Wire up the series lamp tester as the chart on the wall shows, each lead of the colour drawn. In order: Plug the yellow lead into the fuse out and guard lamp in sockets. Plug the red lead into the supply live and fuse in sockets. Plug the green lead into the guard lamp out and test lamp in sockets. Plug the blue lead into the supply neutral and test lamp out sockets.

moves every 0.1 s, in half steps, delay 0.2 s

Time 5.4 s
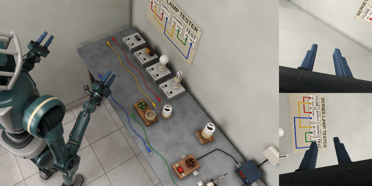C557 R473786466554469578459409492036e417825356 L379776524559448562552583520036e312827428

R532542501495508531500 L484554526471478507500
R531544505493508530500 L484554526472478509500
R528546506493510530500 L485552524473478512500
R525546507493510530500 L481552522473480512500
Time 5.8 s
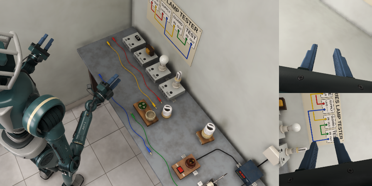C557 R480796466564485575481402497036e423824355 L375788530550467580545589508036e310826425

R522546510491510531500 L481552522472480514500
R521546512491510531500 L483552523473480517500
R519546513490508528500 L486550522473480517500
R512546512488508527500 L486546522472482518500
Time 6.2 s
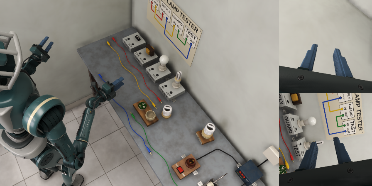C557 R485806468571505570504400503036e428824358 L371799535539489592536593496036e307826427

R510546511485510528500 L488544523474482519500
R508544512485510528500 L489542524474484519500
R508540512484510526500 L494538524473486521500
R504538511482510525500 L497534523472488523500
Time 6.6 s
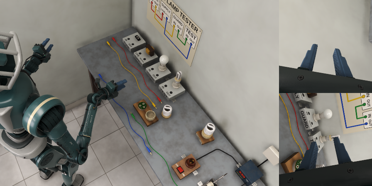C557 R488816471572527564525404512036e432824365 L368810540526513596524595481036e307827434

R502534510481510524500 L498530523472490523500
R500530509480510522500 L503526523471492522500
R499526506478512521500 L505522524471492522500
R499520502477512518500 L505520524471492522500
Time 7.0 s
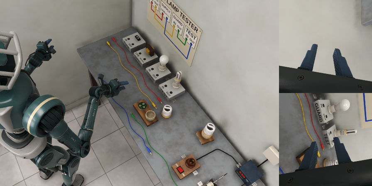C557 R489824473570548553544413522036e434825374 L368817545514536592511592463036e314828443

R500512500476512515500 L504518521471494522500
R499504497475514513500 L500514520471496522500
R500496496474514510500 L495514517471496520500
R501490492474514508500 L490514513472494518500
